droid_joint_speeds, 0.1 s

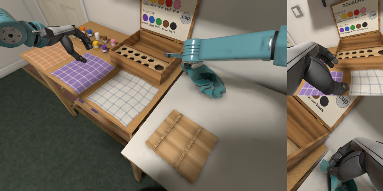R joints 106 23 -121 79 47 -64 108, 682 -206 96, 20 -6 -98, 85 -48 21, 0, tips 17 42 122, 23 57 125, 4 57 124. L joints 83 58 -67 103 70 -49 48, 603 211 222, 12 -43 -89, -98 9 -17, 53, tips 15 -13 124, 21 -81 125, 4 -81 125. Torso joints 253. Base. Head 0 52. Camera 166 0 521, 62 0 -78, 0 -100 0

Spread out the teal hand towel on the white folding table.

[0.22, 0.26, -0.01, 0.66, -0.39, -0.19, 0.24, 1.00, 0.000, 0.000, 0.000, -0.005, -0.009, 0.005, 0.000, 0.000, 0.000, 0.00, 0.00, 0.00, 0.00, 0.00, 0.00, 0.00, 0.45, 0.000, 0.000, 0.000, 0.000, 0.000, 0.000, 0.000, 0.000, 0.000, 0.000, 0.000, 0.000, 0.00, 0.00, 0.00]
